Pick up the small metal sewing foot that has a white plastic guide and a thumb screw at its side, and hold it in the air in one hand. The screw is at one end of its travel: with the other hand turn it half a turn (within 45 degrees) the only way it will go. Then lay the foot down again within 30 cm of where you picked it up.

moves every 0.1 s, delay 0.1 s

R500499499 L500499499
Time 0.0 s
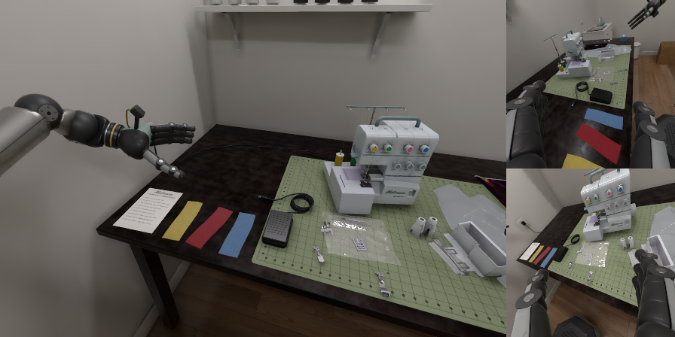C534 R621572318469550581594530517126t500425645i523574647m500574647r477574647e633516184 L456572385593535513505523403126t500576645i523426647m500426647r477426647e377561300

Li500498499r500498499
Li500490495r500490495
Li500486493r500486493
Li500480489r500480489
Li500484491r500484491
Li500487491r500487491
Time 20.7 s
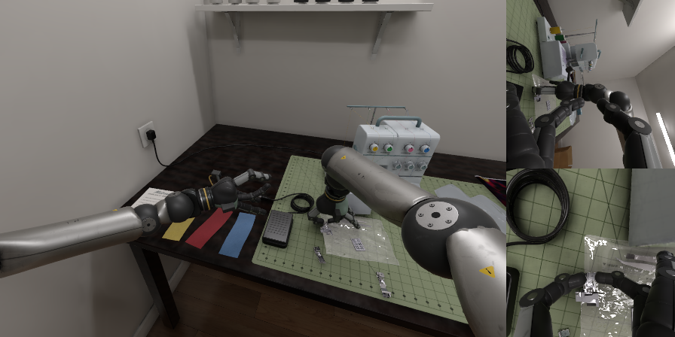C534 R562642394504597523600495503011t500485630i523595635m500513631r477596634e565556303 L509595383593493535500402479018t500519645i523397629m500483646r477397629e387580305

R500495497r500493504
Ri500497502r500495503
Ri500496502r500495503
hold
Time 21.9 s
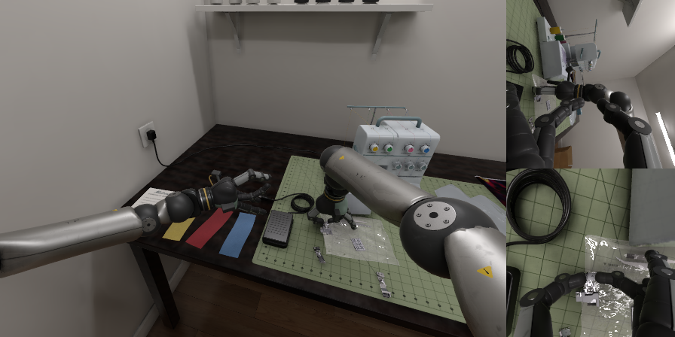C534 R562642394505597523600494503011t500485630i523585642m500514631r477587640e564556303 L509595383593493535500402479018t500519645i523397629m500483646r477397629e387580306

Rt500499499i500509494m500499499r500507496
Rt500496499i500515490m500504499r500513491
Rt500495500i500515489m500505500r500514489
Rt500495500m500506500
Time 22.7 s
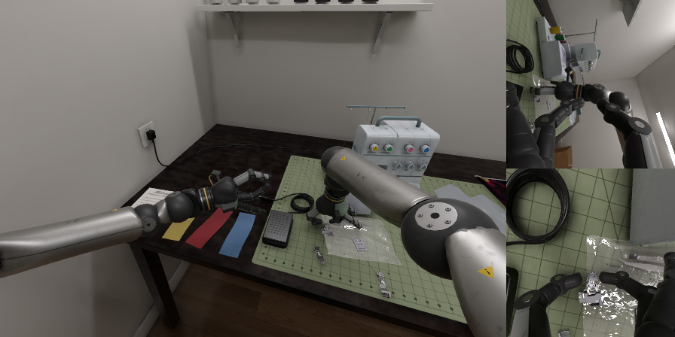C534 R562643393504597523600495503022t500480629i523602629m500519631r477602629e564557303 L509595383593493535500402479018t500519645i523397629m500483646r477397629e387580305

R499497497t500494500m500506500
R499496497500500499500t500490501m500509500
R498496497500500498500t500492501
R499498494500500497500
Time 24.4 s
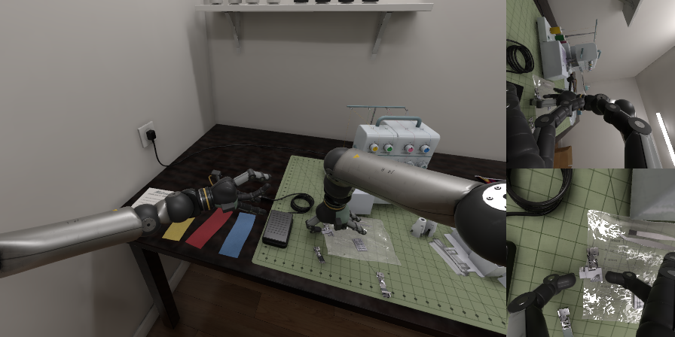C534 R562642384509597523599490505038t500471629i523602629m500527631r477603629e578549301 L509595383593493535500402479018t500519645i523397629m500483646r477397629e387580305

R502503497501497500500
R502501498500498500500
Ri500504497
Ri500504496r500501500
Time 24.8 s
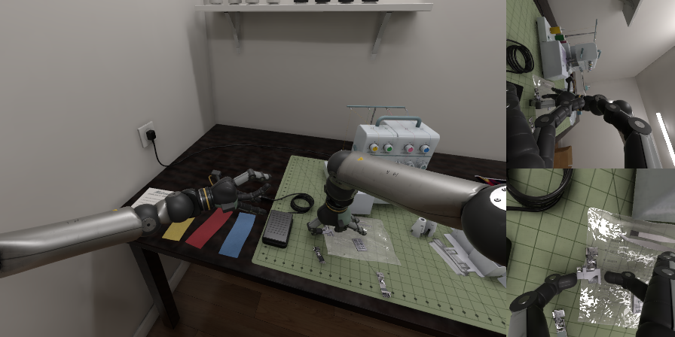C534 R562643384508597523599490508036t500472629i523599632m500526630r477602629e580549301 L509595383593493535500402479018t500519645i523397629m500483646r477397629e387580305

hold
Rt500503500i500501499m500497500
Rt500505500m500495500
hold
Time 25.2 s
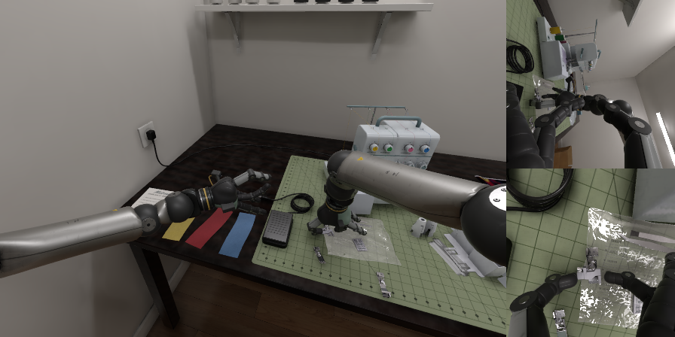C534 R562643384508597523599490508034t500473629i523603629m500525630r477603629e580549301 L509595383593493535500402479018t500519645i523397629m500483646r477397629e387580305

Rm500495500
Rt500503499m500495500
Rt500499499m500498499
R500500498t500501498i500496503m500495498r500496503
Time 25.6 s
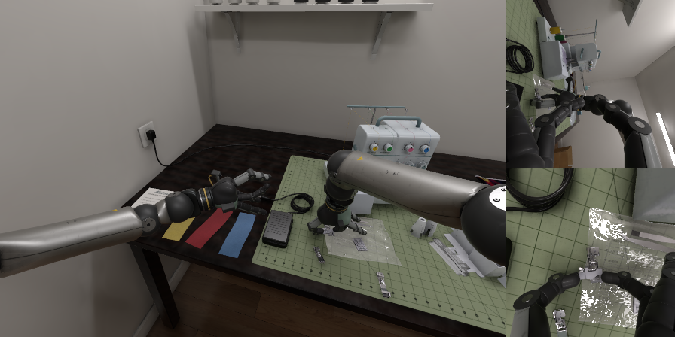C534 R562643384508597523599490508028t500476630i523603629m500522631r477603629e580549301 L509595383593493535500402479018t500519645i523397629m500483646r477397629e387580305

Ri500494505r500494505
R500499498t500503498i500494505m500495498r500494505
R500497498i500494505r500494505
R501495499i500494505r500494505e500504501
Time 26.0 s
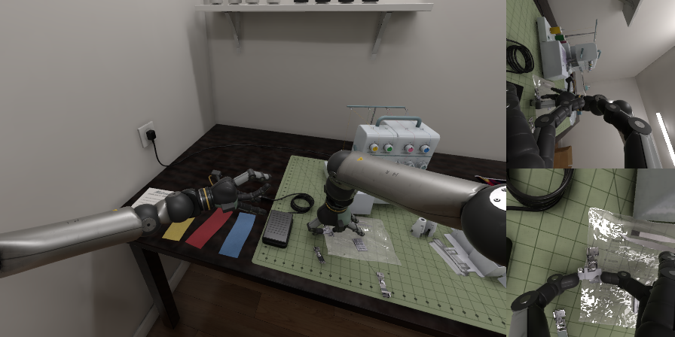C534 R562643384508597523599490508028t500475629i523597634m500521631r477597633e580549301 L509595383593493535500402479018t500519645i523397629m500483646r477397629e387580305

R501494499t500503499i500493505r500493505
R501494498i500494504
R500494498
R501495498i500497502r500497502
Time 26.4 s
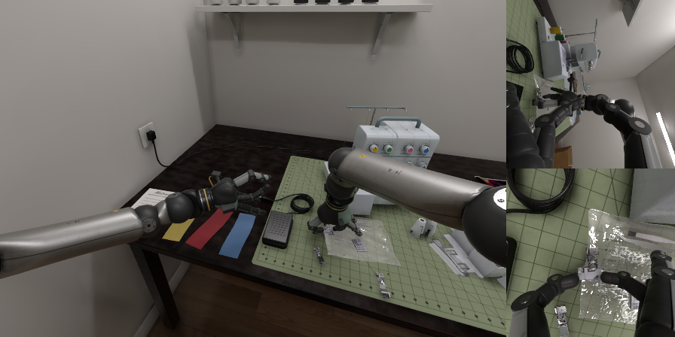C534 R562641384508597523599490508028t500475629i523590639m500521631r477590639e581549300 L509595383593493535500402479018t500519645i523397629m500483646r477397629e387580305

Ri500497502r500497502
hold
R500499499
hold
hold
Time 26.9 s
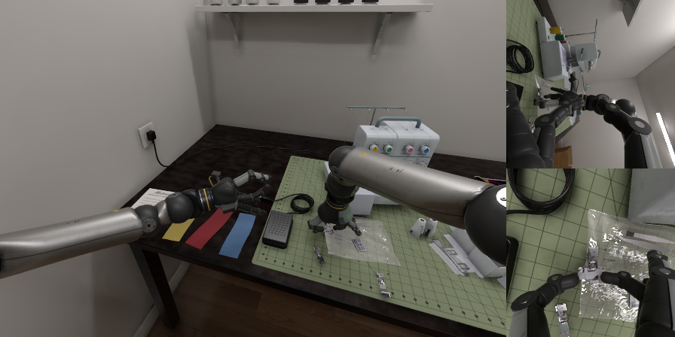C534 R562641384508597523599490508028t500475629i523587641m500521631r477587641e581549300 L509595383593493535500402479018t500519645i523397629m500483646r477397629e387580305

hold
hold
R501499499
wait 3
R500500499500500502500
R501500499500500503500
R501501498500500504500
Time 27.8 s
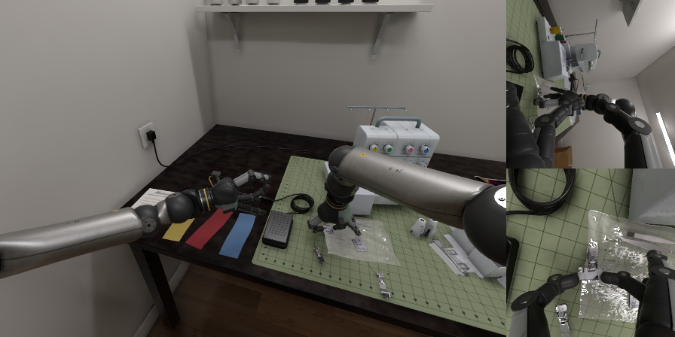C534 R562641384507597523599491508028t500475629i523587641m500521631r477587641e581549300 L509595383593493535500402479018t500519645i523397629m500483646r477397629e387580305

R501501498500500505500
R501501498500500505500
R501501498500500504500
hold
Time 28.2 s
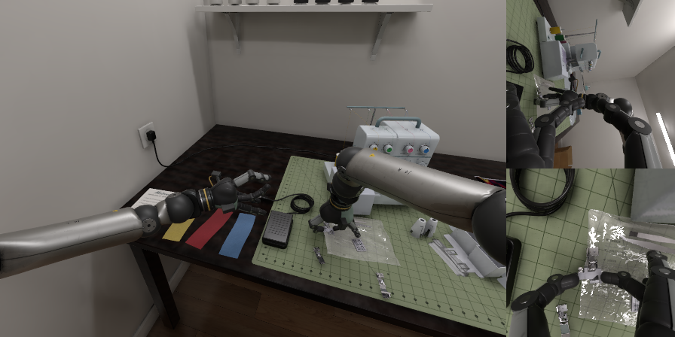C534 R562642384501597523600498508028t500475629i523587641m500521631r477587641e584550300 L509595383593493535500402479018t500519645i523397629m500483646r477397629e387580305

hold
R499501499500500502500
R498500499500500503500
R497500499500500504500
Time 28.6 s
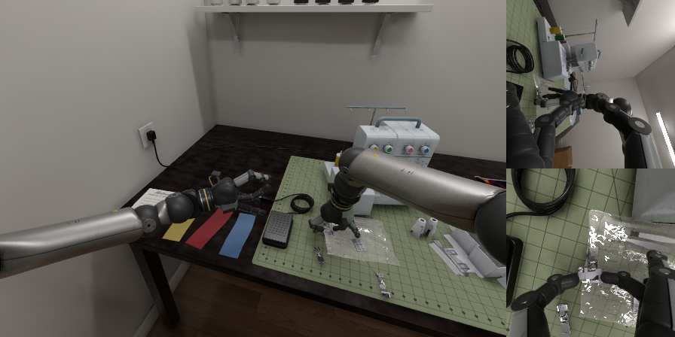C534 R562642384499597523600499508028t500475629i523587641m500521631r477589640e585550300 L509595383593493535500402479018t500519645i523397629m500483646r477397629e387580306

R497501499500500504500t500503499m500497499r500498501
R497501499500500504500t500500501i500516488m500501502r500512491
R496501499500500504500t500503501m500498502
R496501499500500504500t500504501m500497502
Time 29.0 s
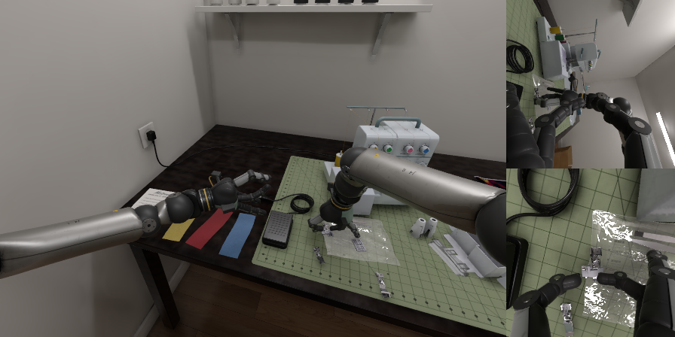C534 R561642385495597522600503508020t500479628i523589640m500516629r477594636e585551300 L509595383593493535500402479018t500519645i523397629m500483646r477397629e387580306

R497499499500500504500t500505500m500496500
Rt500505500m500495500
Rt500504500m500495500
Rt500504500m500495500
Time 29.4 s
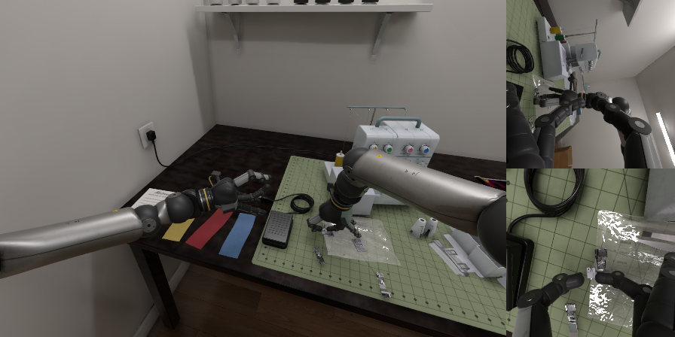C534 R559642385491597522599508508013t500483629i523602629m500513631r477602629e586552299 L509595383593493535500402479018t500519645i523397629m500483646r477397629e387580305

Rt500504500m500495500
Rt500504500m500495500
Rt500504500m500495500
R501498499t500499500m500505500
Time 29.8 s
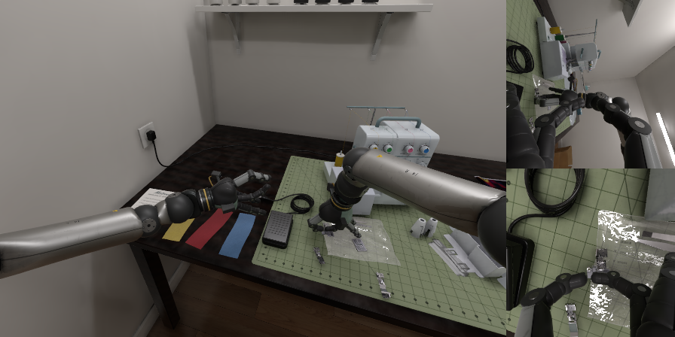C534 R559642385491597522599508508003t500487629i523602629m500507631r477603629e586552299 L509595383593493535500402479018t500519645i523397629m500483646r477397629e387580305

R501497500500500498500t500495500m500510500
R502496502501500496500t500493500m500511500
R504496506501500494500
R506496509500500493500
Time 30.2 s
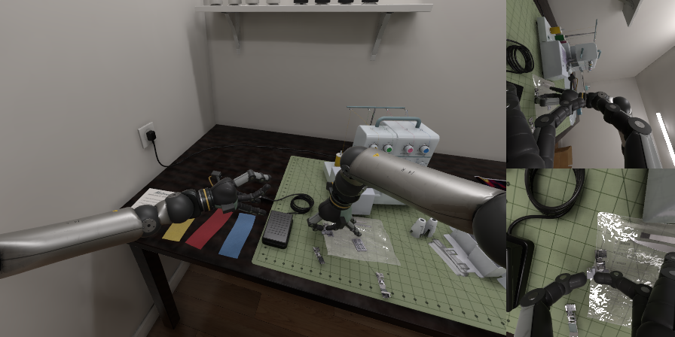C534 R559641385493597522600505508011t500484629i523602629m500513631r477603629e584551300 L509595383593493535500402479018t500519645i523397629m500483646r477397629e387580305

R505497510500500493500
R505499510501500494500
R506503508501500496500
R505505506501500497500
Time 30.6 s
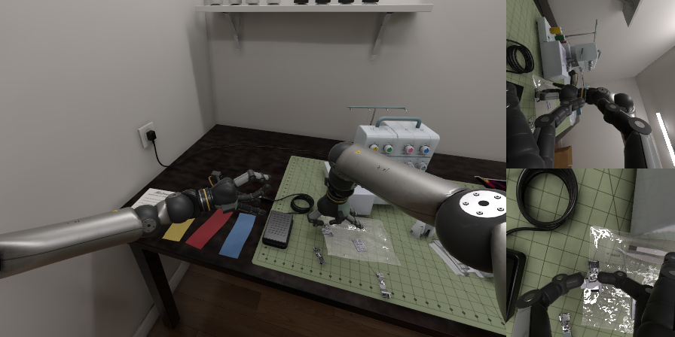C534 R562641390503597522600495508017t500481629i523602629m500517631r477603629e573552302 L509595383593493535500402479018t500519645i523397629m500483646r477397629e387580305

R503506503
R501505500
R501504498
R501503497
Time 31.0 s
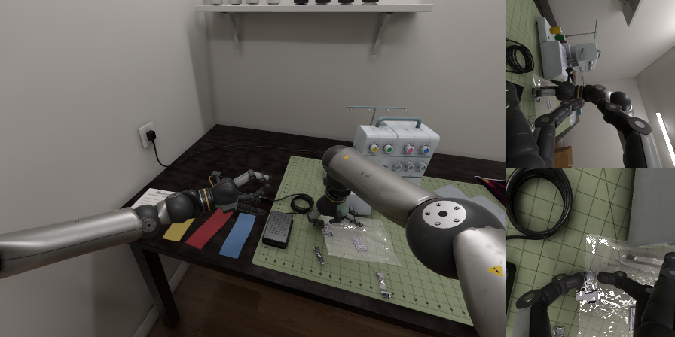C534 R563643393505597523599493508018t500481629i523602629m500517631r477603629e566557302 L509595383593493535500402479018t500519645i523397629m500483646r477397629e387580305

hold
hold
hold
hold
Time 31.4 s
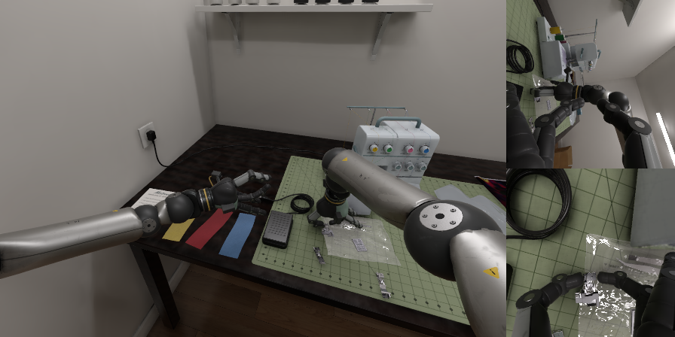C534 R563644393505597523599492508018t500481629i523602629m500517631r477603629e566557303 L509595383593493535500402479018t500519645i523397629m500483646r477397629e387580305

hold
hold
R501499496
hold
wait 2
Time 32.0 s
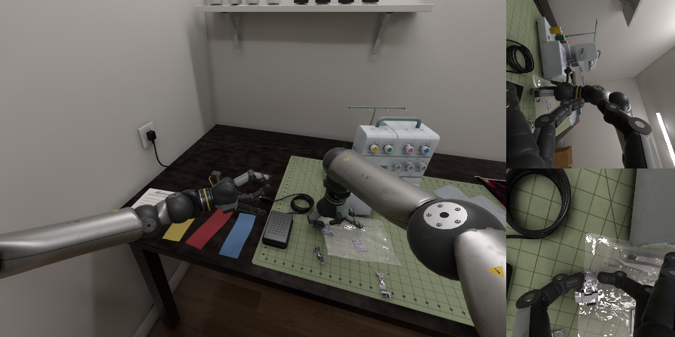C534 R563644393505597523599492508018t500481629i523602629m500517631r477603629e567557303 L509595383593493535500402479018t500519645i523397629m500483646r477397629e387580305

R501498496500500502500t500501500
R501498496500500504500
hold
hold
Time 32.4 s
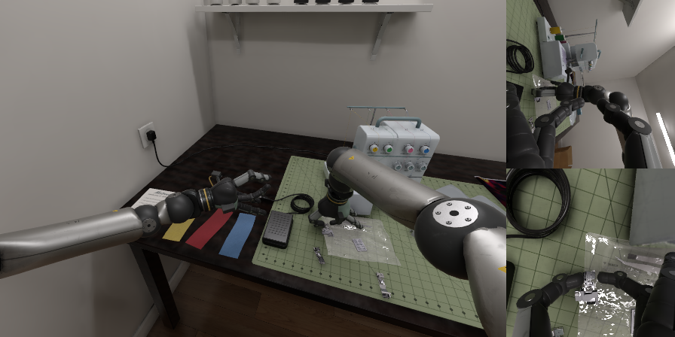C534 R563644392502597523600496508017t500482629i523602629m500517631r477603629e569556302 L509595383593493535500402479018t500519645i523397629m500483646r477397629e387580305

hold
Rt500503500m500496500
Rt500505500m500495500
Rm500495500
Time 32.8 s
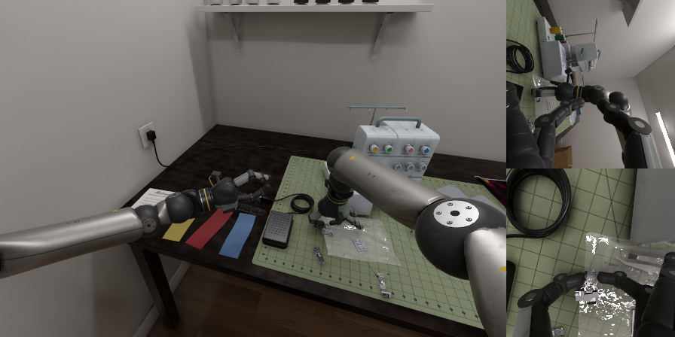C534 R563644392502597523600496508014t500483629i523602629m500515631r477603629e569556302 L509595383593493535500402479018t500519645i523397629m500483646r477397629e387580305

Rt500504500m500495500
Rt500500499m500497498
Rt500502498i500498502m500494496r500497503
R501498497t500502497i500494505r500494505
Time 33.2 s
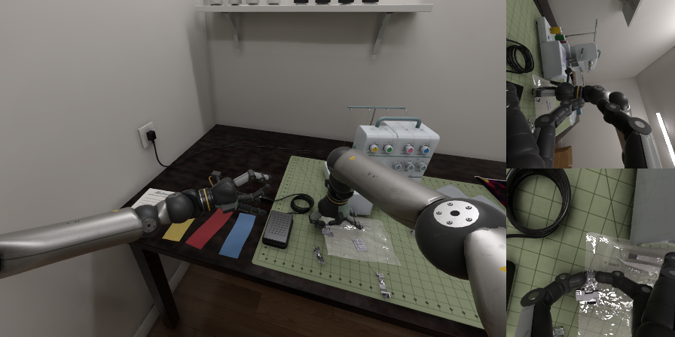C534 R563644392502597523600496508011t500485630i523602629m500513632r477603629e569556302 L509595383593493535500402479018t500519645i523397629m500483646r477397629e387580305

R501496497t500504497m500493496r500494505
R501494497500500501500i500493505r500494505
R500493497i500494505r500494505
R500494498500500500500i500493505r500494505
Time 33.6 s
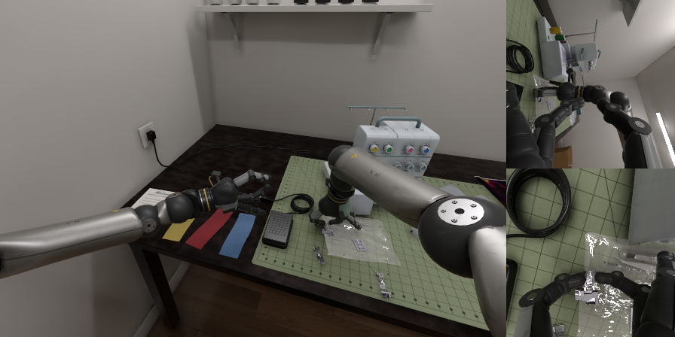C534 R563643392501597523600497508011t500484629i523595635m500513631r477596635e570555302 L509595383593493535500402479018t500519645i523397629m500483646r477397629e387580305

R500496498i500493504r500496503
Ri500496503
Ri500496502
Ri500495503
R501498497t500508495i500500499m500487493r500501499
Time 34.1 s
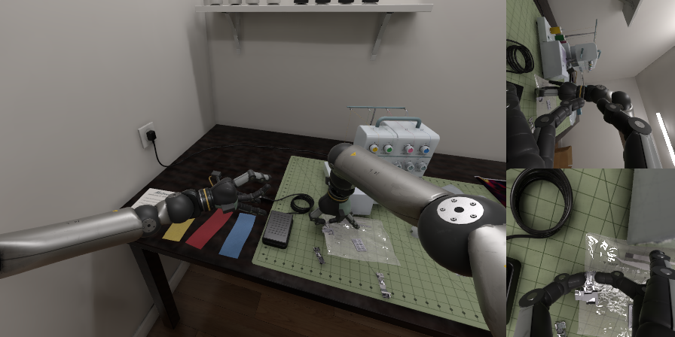C534 R563642392502597523600496508011t500484629i523589640m500513631r477592638e569555302 L509595383593493535500402479018t500519645i523397629m500483646r477397629e387580305

R502496498t500514491i500499500m500478486
R502495498t500519487i500497501m500472479r500499500
R501496497i500494503r500496503
R500497497t500520486i500494503r500493504
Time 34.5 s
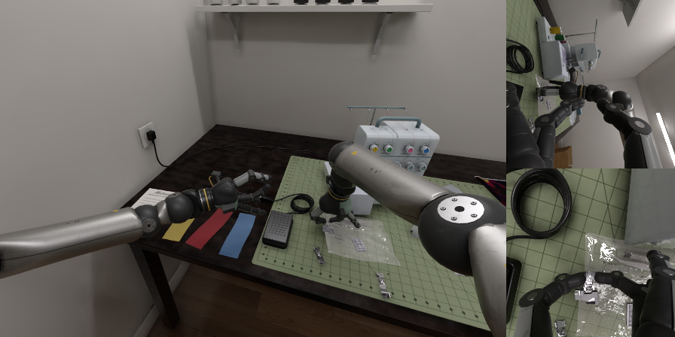C534 R564641393502597523600496508011t500484630i523586641m500513631r477592638e569554302 L509595383593493535500402479018t500519645i523397629m500483646r477397629e387580305

Ri500495503r500493504
Rt500520485i500496502r500497502
Rr500496502
hold
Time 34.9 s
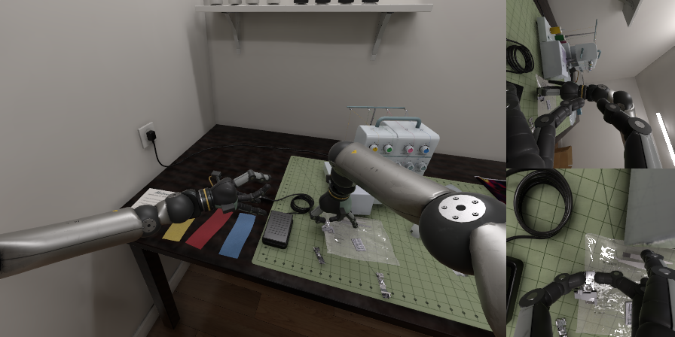C534 R563640393502597523600496508010t500484631i523579644m500512631r477586642e569554302 L509595383593493535500402479018t500519645i523397629m500483646r477397629e387580305

R501500496501501500500r500498501
R501501496502502501500r500498501
R501501496503503502500
R501501496504503502500
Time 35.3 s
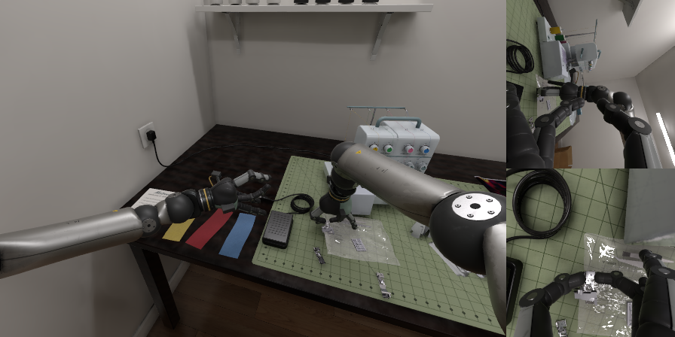C534 R564641392501597525600497506010t500484631i523578645m500512631r477582643e573553302 L509595383593493535500402479018t500519645i523397629m500483646r477397629e387580305

R500500496505503502500t500521485m500472479
R500501496504503502500
R500501497503503502500
hold
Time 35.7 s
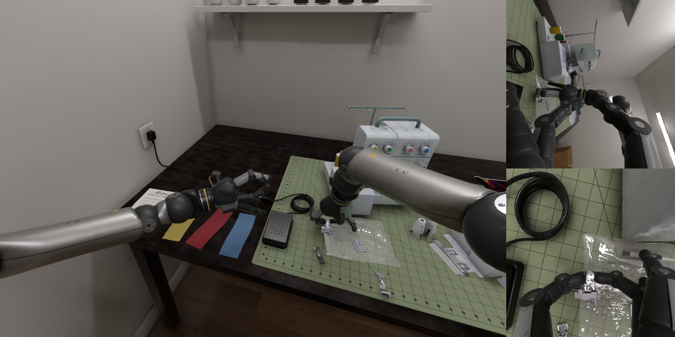C534 R563641392501595531600499502010t500484631i523578645m500512631r477583643e582552300 L509595383593493535500402479018t500519645i523397629m500483646r477397629e387580306

R499502498500500502500
R498502498500500503500
R497501498500500504500
R496502499500500505500
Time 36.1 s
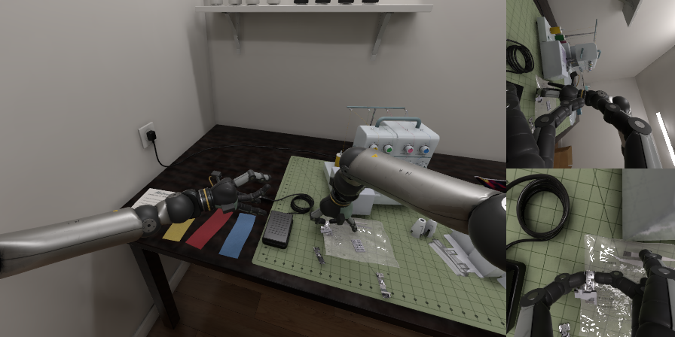C534 R563641392500595531600500501010t500484631i523578645m500512631r477585642e583552300 L509595383593493535500402479018t500519645i523397629m500483646r477397629e387580306

R496502499500500505500
R496502499500500505500
R495503499500500505500
R495503499500500505500
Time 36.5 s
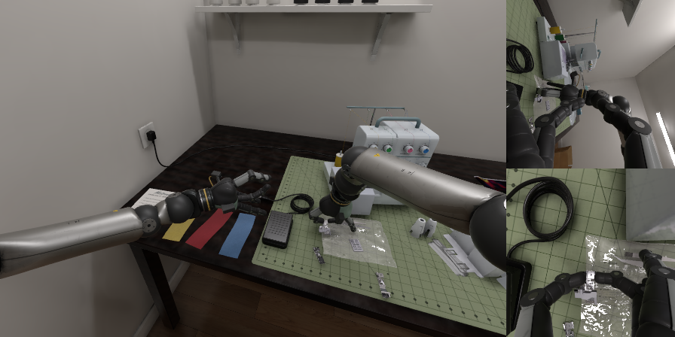C534 R562640392496595531600504501010t500484631i523578645m500512631r477587641e584552300 L509595383593493535500402479018t500519645i523397629m500483646r477397629e387580306

R495504499501500506500
R495504500501500506500
R495505500500499506500m500471478r500494503
R494505500500499507500
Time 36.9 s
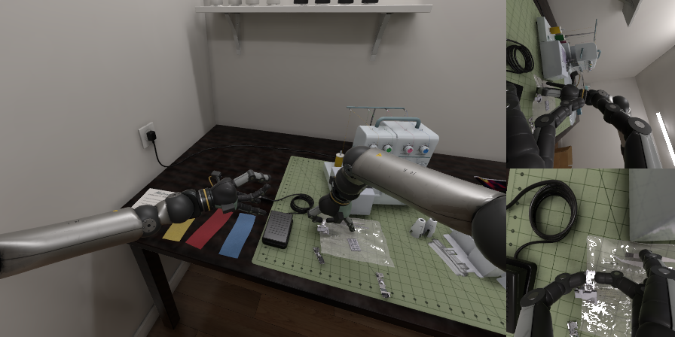C534 R560640393493595531600507500010t500485631i523578645m500513631r477589640e584552300 L509595383593493535500402479018t500519645i523397629m500483646r477397629e387580306

R494505500501500507500
R494506499501500507500
R495506499500499507500
Rr500493504
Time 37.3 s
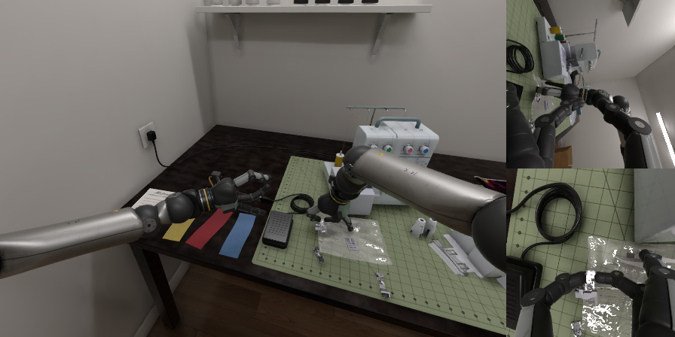C534 R559639393490594532599511500010t500485631i523578645m500513631r477591638e585553300 L509595383593493535500402479018t500519645i523397629m500483646r477397629e387580306

hold
hold
hold
R499507498501500504500
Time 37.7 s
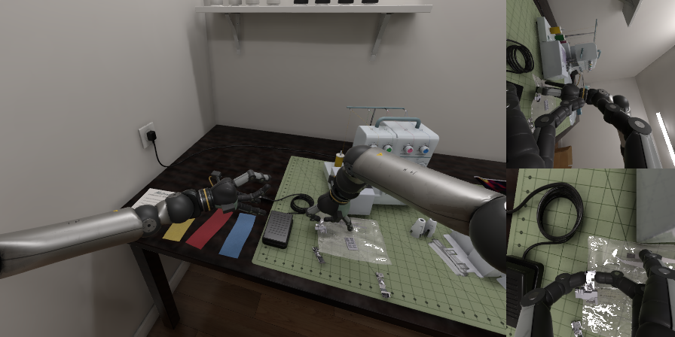C534 R559639393489594531599511501010t500485631i523578645m500513631r477591638e584553300 L509595383593493535500402479018t500519645i523397629m500483646r477397629e387580306

R500507497500500502500
R503507496500499501500
R505506496500499500500
R507505496500500498500t500521484m500470477r500493504
